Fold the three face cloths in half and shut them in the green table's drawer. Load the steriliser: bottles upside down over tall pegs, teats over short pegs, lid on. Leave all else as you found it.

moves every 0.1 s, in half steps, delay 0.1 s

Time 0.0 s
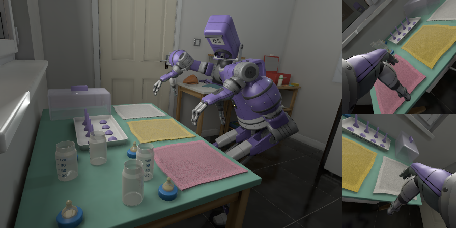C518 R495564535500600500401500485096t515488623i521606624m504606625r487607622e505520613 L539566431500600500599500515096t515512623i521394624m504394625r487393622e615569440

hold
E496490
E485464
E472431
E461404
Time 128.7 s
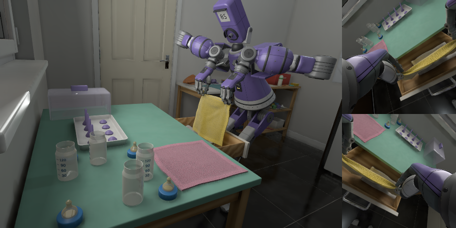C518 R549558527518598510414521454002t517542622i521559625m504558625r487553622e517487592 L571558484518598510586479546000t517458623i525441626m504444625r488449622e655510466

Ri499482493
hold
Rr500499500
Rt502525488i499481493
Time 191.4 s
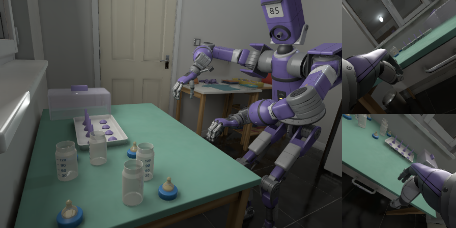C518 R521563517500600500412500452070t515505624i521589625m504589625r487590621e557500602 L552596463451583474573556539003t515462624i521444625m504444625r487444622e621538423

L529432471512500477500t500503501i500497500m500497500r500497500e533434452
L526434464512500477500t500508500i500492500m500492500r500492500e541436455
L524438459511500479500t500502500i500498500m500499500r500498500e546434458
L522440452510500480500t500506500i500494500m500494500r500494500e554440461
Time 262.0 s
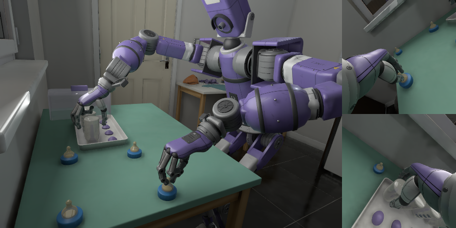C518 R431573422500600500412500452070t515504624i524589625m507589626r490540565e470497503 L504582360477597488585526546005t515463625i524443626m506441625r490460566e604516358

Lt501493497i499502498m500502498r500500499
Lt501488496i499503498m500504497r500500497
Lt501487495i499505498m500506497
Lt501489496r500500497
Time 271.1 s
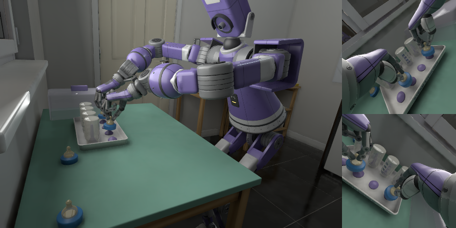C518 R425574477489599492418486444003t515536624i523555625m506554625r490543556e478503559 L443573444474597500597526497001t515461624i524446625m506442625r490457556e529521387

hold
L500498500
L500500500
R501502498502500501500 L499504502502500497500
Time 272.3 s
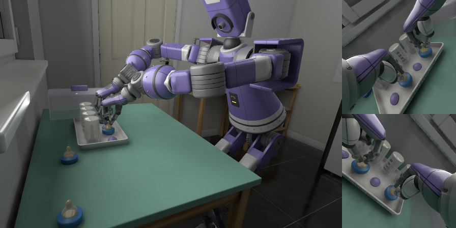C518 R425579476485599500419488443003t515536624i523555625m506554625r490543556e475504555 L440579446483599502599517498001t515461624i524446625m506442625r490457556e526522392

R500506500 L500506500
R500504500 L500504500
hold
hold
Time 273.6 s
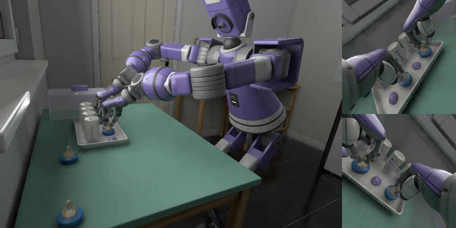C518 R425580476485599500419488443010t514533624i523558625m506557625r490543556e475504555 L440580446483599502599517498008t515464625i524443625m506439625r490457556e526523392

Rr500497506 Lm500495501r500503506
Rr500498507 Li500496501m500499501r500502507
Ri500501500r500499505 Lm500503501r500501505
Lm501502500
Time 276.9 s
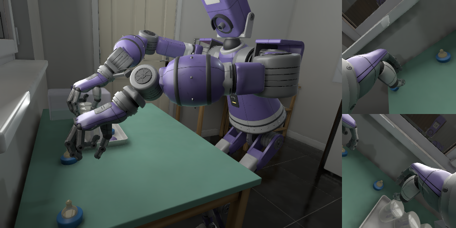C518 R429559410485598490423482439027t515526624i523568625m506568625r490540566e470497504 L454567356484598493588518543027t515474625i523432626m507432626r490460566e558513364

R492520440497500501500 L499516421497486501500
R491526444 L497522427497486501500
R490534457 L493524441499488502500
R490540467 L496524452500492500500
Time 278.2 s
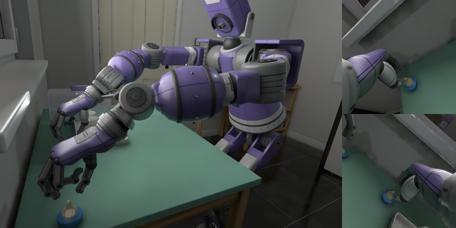C518 R425573392485598488423481439027t515526624i523568625m506568625r490540566e477512482 L453573334484598490582519554028t515475625i523432626m507432626r490460566e553517366

R499528497t500504499i500497499m500498499r500500499 L499528504
R498526499t500501500i500498500m500498500r500500501 L499526502t500498500i500502500
R500524500t500502500r500501500 L499522502m500501500
R500518500t500505499i500498499m500498499r500500498 L499518502
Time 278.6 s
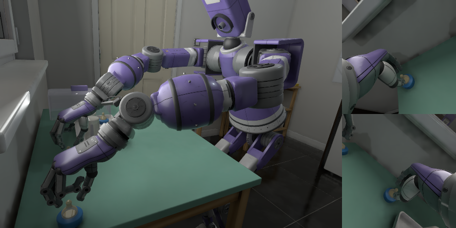C518 R425579392485598488423481438024t515528624i523566625m506567625r490540566e478515480 L453579335484598490582519554025t515473625i523433626m507432626r490460566e552519367

R500512500t500500501i500501500m501500500r500499500 L500514500
R500506500i500501500r500499501
Rm500501501
Rt500499500
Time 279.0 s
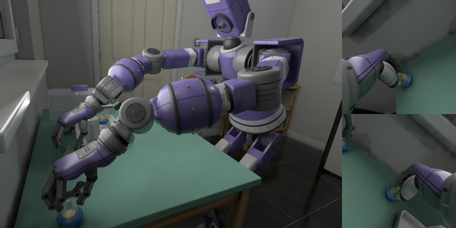C518 R425581392485598488423481439024t515528625i523566625m507566625r490540566e478517480 L453581335484598490582519554024t515473625i523434626m507433626r490460566e552521368

Rt500503500i500498500m500498500 Lt500497500i500504500m500504500
Rt500506500i500496500m500495500 L500502500t500495500i500506500m500506500
Rm500495500 Lt500495500i500506500m500506500
R500500500t500505500i500496500m500495500 L500500500t500495500i500506500m500506500
Rt500505500i500496500m500495500 Lt500495500i500506500m500506500
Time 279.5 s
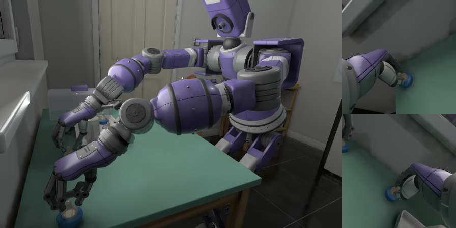C518 R425581392485598488423481438016t515532625i523563625m506563625r490540566e478517480 L453582335484598490582519554015t515469625i523439626m507438626r490460566e552521368

Rt500505500i500496500m500495500 Lt500495500i500507500m500506500
Rt500505500i500496500m500495500 Lt500495500i500507500m500506500
Rt500505500i500496500m500495500 Lt500498499i500502499m499502499
Rt500500499i500495500m500500499 Lt501493497i499503498m499504497r500500499
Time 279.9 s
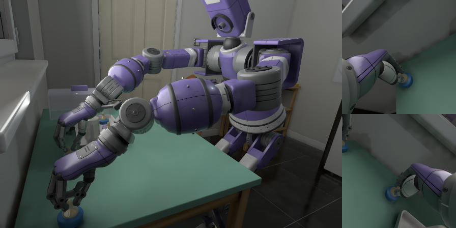C518 R425581392485598488423481439006t515537625i524559625m506558626r490540566e478517480 L453581335484598490582519554005t515465625i524445627m507444627r490460566e552521368

Rt500504499i500499500m500497499 Lt501488495i499504497m499505496r500500497
Rt500509497i499498499m500495498r500501498
Rt501512497i499498499m500494498r500500497 Li499505498m500505498r500500497
Rt501510497r500500497 Lt500490497m500506498r500500497
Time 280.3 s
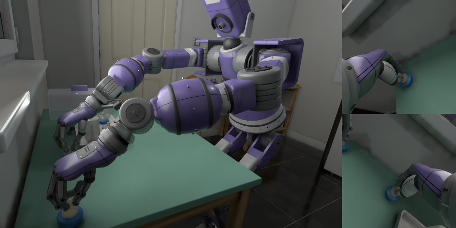C518 R425581392485598488423481439004t515538625i524557626m507557626r490540566e478517480 L453582335484598490582519554002t516463624i524446625m506444625r490460563e552521368

Ri499496498r500500497
Rr500500497 Lr500499497
Rr500500497
Lr500499497
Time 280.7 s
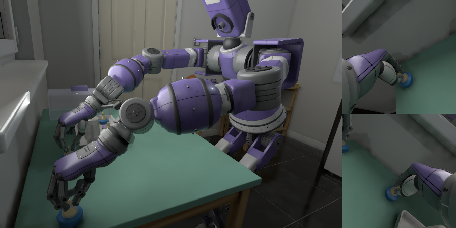C518 R425581392485598488423481439003t516539625i524557625m507556626r490540562e478517480 L453582335484598490582519554002t515463624i524446625m506444626r490460560e552521368

Rt500509497r500501497
R500492500 L500492500
R500484500 L500484500r500499498
R500474500r500501498 L500474500
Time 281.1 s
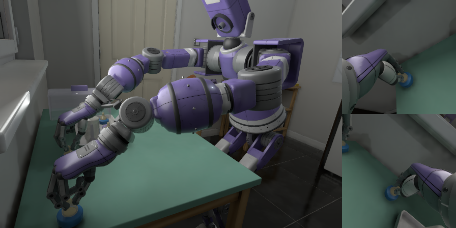C518 R425580392485598488424481438003t516539625i523557625m507556626r490541558e478516480 L453580335484598490582519554002t515463624i524446625m506444626r490459557e552521367

R503468502 L502466504
R520464510 L516468520500506500500
R539464521 L529472536500512500500e547476476
R551462528 L537472546500514500500e552476474
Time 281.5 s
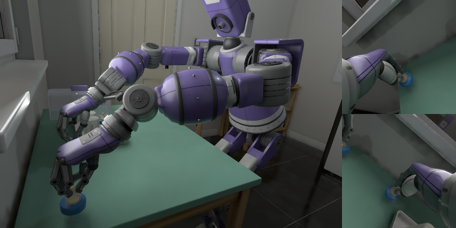C518 R428573393485598488423481439003t516539625i523557625m507556626r490542556e476511483 L455574338484598490584519552002t515463624i524446625m506444626r490458556e555518365

R558462533t500510497m499494497r500501499 L537474553500518500500e550480478
R559468538t500512496i499495499m499493497 L531478558500518500500
R559474545e487460546 L527480565501518498500
R557480551 L516486570501516498500
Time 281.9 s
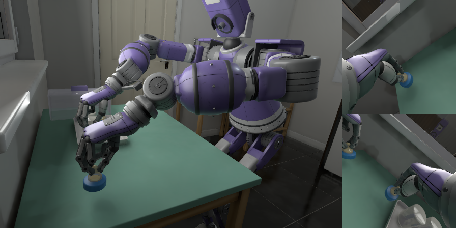C518 R440566401484598488424480439003t516539625i523557625m506556626r490543556e472502493 L462568350482598491589520541002t515463624i524446625m506444626r490458556e566513360

R556484558i499495498 L507492574501516498500
R545490560 L498498577501514498500
R532492564 L494502579500514500500
R515496569 L492502578502514501500e485498505
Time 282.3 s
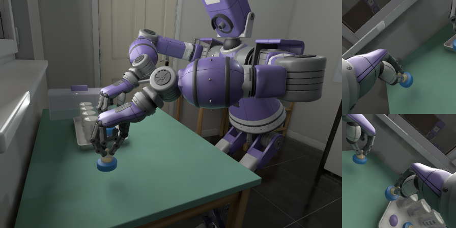C518 R451562414485598488424480439003t516539625i523557625m506556626r490543556e469496505 L463567366482598494593519530002t515463624i524446625m506444626r490458556e568513360

R499498575 L494500579503514499500
R485500578 L495500578500514500500
R476500577t499510496m500495497 L494502579500514500500
R469502577t499508497i500497499m500495498e506496578 L494500579500514500500
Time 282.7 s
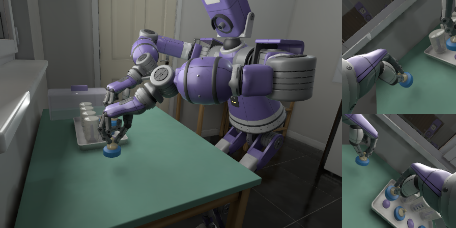C518 R450562430485598488424480439003t516539625i523557625m506556626r490543556e468495520 L462567384481598496596519520002t515463624i524446625m506444626r490458556e564513361

R465504575e510496576 L492498578500514500500
R463502576e514502578 L494500579500516500500
R460504572r500500501e516506567 L492502578501514498500
R459510566e516510563 L490502577501514498500
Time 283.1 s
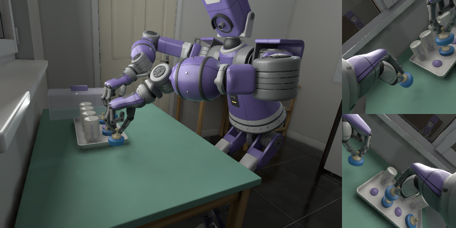C518 R443562447485598488424481438003t515539625i524557625m506556626r490543556e470495538 L460567401481598498598519510002t515463624i524446625m506444626r490458556e558514364

R460516562e516514553 L486502577500514500500
R466526549e512512536 L479506572500510500500
R474538536t500510497i499496499 L474514569502506501500t499490497m500507497r500499500e450510532
R480544523m499494497r500500499 L468514560
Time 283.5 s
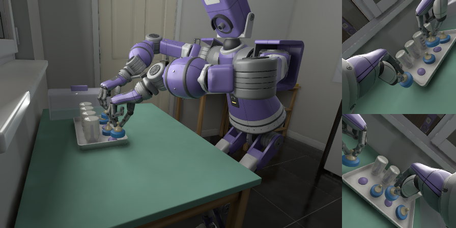C518 R435567459485598488424481438003t515539625i524557625m506556626r490543556e474498549 L457569418481598500598519501002t515463624i524446625m506444626r490458556e549515369

R489544514e498534506 L464518555e475506520
R495530508 L469528544e460518536
Rt499508497i499497499m500496498 L473524535e468522531
L488516518e481512519
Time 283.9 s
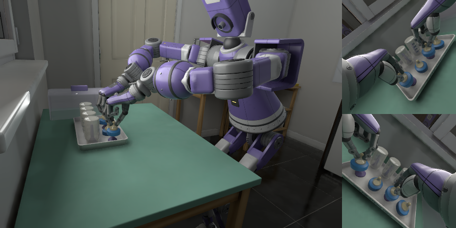C518 R433574462485598488423481439002t515539625i524557625m506556625r490543556e474503551 L450573429481598500598519501003t515463624i524447625m507444626r490457556e539518377

Le494502506
R501500498r500500501
hold
hold
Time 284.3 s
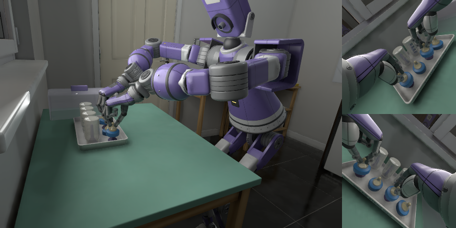C518 R433574461485598488423481439003t515539624i524557625m506556625r490543556e474503551 L449574430481598500598519501003t515463624i524447625m507444626r490457556e537519379

hold
R500504500 L497506501497500498500
R500508500501500498500 L496510499493500496500
R500512500 L496514499493500496500
R500516500 L496514499
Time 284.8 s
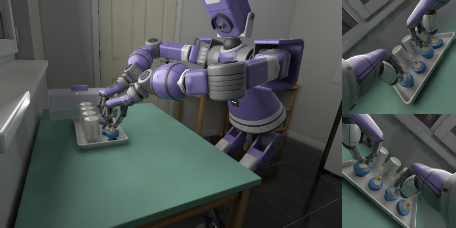C518 R433575461486598489423482438003t515539624i524557625m506556625r490543556e473503550 L448575430482598498598518500003t515463624i524447625m507444626r490457556e535519380

R498514499 L497516501498500499500
R500512500 L500514500
R500512500 L500512500
R500510500 L500510500i499503499m499507496
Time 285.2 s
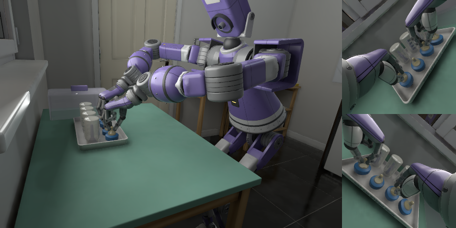C518 R433578461486598489423482438003t515539624i524557625m506556625r490543556e473505550 L448579430483599496599517500003t515463624i524447625m507444626r490457556e535521381

R501506498 L500508500
R500504500 L500506500
R500504500
hold
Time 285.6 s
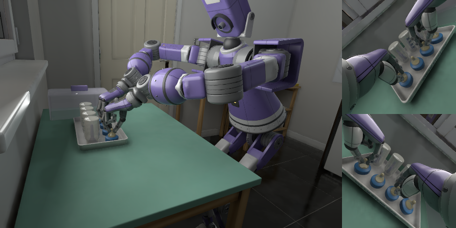C518 R433580461486598489423482438003t515539624i524557625m506556625r490543556e473506549 L448580430483599496599517500003t515463624i524446625m507444625r490457556e535522381

hold
hold
Rt500504499i500498499m500498499 Lt500495498i500502499m500504498
Rt500499500i500499500m500499500 Lt500501500i500501500m500501500
Ri500501500m500501500 Li500499500m500499500
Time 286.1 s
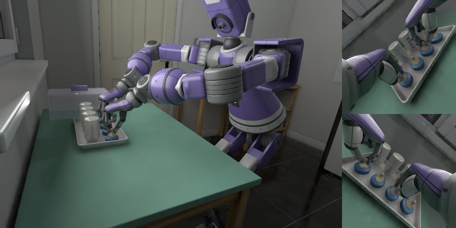C518 R433580461486598489423482438003t515539624i524557625m506556626r490543556e473506549 L448580430483599496599517500003t515463624i524446625m507444625r490457556e535522381

Rt500498500i500502500m500502500 Lt500501500i500498500m500498500
Rt500498500i500503500m500503500 Lt500502500i500497500m500498500
Rt500497500i500503500m500503500 Lt500503500i500497500m500497500
Rt500492500i500508500m500508500r500499503 Lt500508500i500490500m500491500r500502504
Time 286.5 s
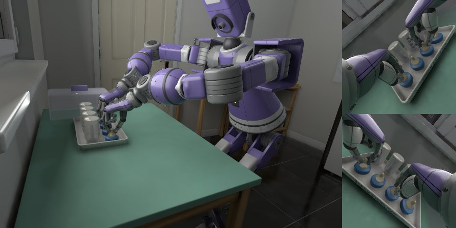C518 R433580461486598489423482438008t515536625i524560625m506559626r490543556e473506549 L448580430483599496599517500008t515466624i524443625m507442626r490457556e535522381

Ri500506500m500506500r500499505 Lt500506500i500492500m500493500r500501505
Ri500503500r500499505 Lr500501505
Rr500499505 Lr500501505
Rr500499504 Lr500501505
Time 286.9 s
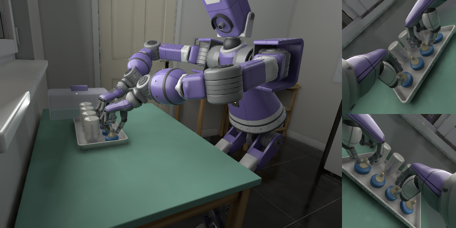C518 R433580461486598489423482438022t515529625i524565625m506565626r490542561e473506549 L448580430483599496599517500022t515472624i524435625m507434626r490458561e535522381

Rr500499504 Lr500501504
hold
hold
R500490500 L500490500
R500478500t500498500i500502500m500502500 L500480500t500502500i500498500m500498500
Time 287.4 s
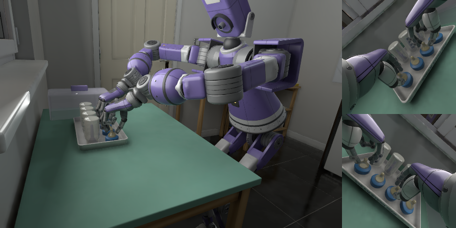C518 R433580461486598489423482438022t515529625i524565625m506565626r490540566e473506549 L448580430483599496599517500022t515472624i524435625m507434626r490460566e535522381

R500468500 L500470500
R500462500t500498500i500502500 L502464497i500497500
R498452506499510497500m500501500 L515466488
R497444512498520496500t500498500i500502500m500501500e508472510 L529474478502502501500t500501500m500499499e530478469
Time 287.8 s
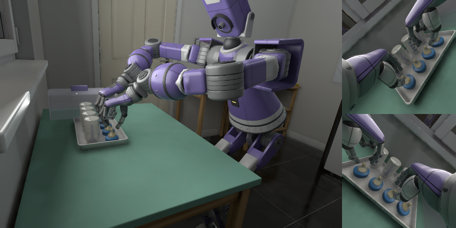C518 R433574461486598489423482438025t515527625i524567625m506567626r490540566e474503551 L448574430483599496599517500026t515474624i524433625m507433626r490460566e535519380

R494444517497528498500t500499500e508474513 L534476470501504503500i500499500
R489446521495534497500t500498500m500502500e507476507 L539474466501504506500t500502500i500499500m500498500
R482456524495534497500e506482506 L540478464502504504500i500499500
R475462527497534498500t500498500i500501500 L542480461502504504500t500502500i500498500m500498500
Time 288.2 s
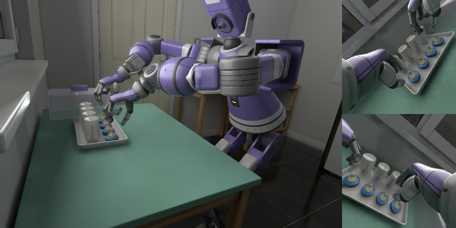C518 R431562465486598488412482455028t515525624i524569625m506568626r490540566e475498553 L455569424481598497598519498028t515475624i524431625m507432625r490460566e543515373

R471472529497536498500 L542486458501506506500
R470480531495534497500i500502500m500502500 L541494455502506508500t500502500i500498500m500498500
R469482533495534497500t500499500 L542496453502506508500
R469482533498534496500t500498500i500502500 L542498453503508507500t501502500i500498500m500498500
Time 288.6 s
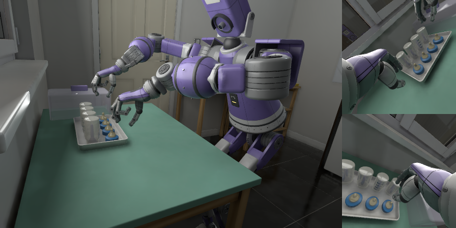C518 R425555471485598488403483481031t515524624i524570625m506570626r490540566e476496554 L464565415476597499597524495032t514477624i524429625m507430625r490460566e556515365

R469482530498534496500 L542498453502508508500e575492472
R469480530497534498500i500501500m500501499 L543500452503506509500t500502500i500498500m500498500
R469480530495534497500 L541498455505506508500t500502500
R470482531495534497500t500498500i500501500m500502500 L538500460503506507500t500502500i500498500m500498500
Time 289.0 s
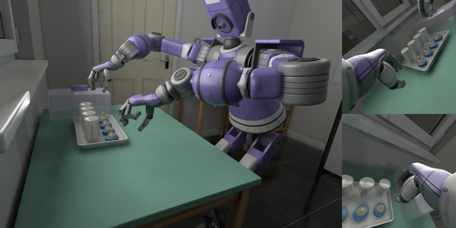C518 R418551479485598490401486507035t515522624i524572625m506571626r490540566e476495553 L473565404469595502595531490036t515479624i524427625m507427625r490460566e573514359

R467484533497536498500 L532500461501506506500
R465484532497536498500i500502500m500502500 L528500468501504506500
R465488532497534498500 L516498482
R461492534497534498500t501499500e495492482
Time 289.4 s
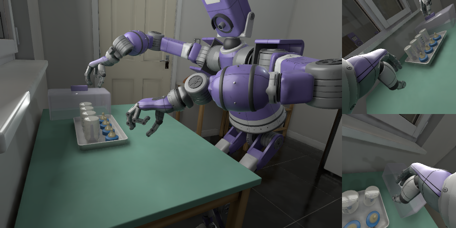C518 R411547485485598490406489533038t514520624i524573625m506573625r490540566e475494550 L480564396465593505592536487039t515480624i524425625m507426625r490460566e586514357

R457496537495534497500e493494478 L498500499
R455496535495534497500t500498500i500501500m500501500e492494476
R455498535497534498500e490500472
R455498535497536498500i500502500m500501500
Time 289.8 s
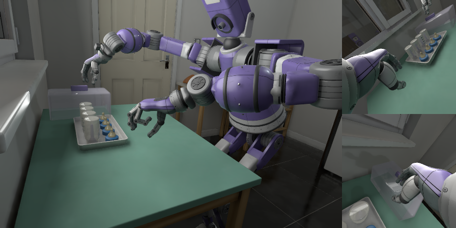C518 R402546493485598490418493556040t515520624i524574625m506574625r490540566e473492546 L481564396464593505592536487040t515480624i524425625m507426625r490460566e587514357

R455500535497534498500t500499500
R454500537495536497500t500499500m500501500
R457502534495534497500
R460506532497532498500
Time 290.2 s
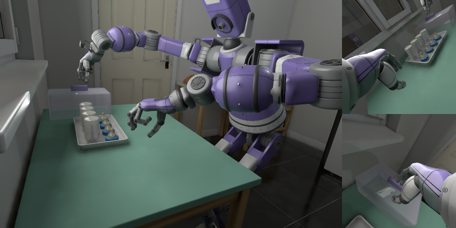C518 R392546501485598491436497577043t515518624i524576626m506575625r490540566e471494539 L481564396464593505592536487040t515480624i524425625m507426625r490460566e587514357

R465512528498526499500
R469516525498520499500
R483512515
hold
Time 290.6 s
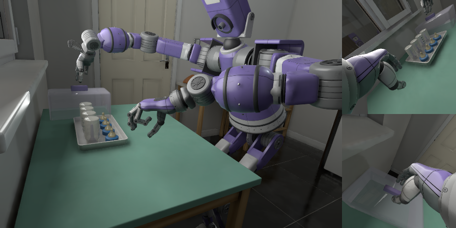C518 R385548508485599491453501588043t515518624i524576626m506576625r490540566e468497529 L481564396464593505592536487040t515480624i524425625m507426625r490460566e587514357

hold
hold
hold
hold
R497500501
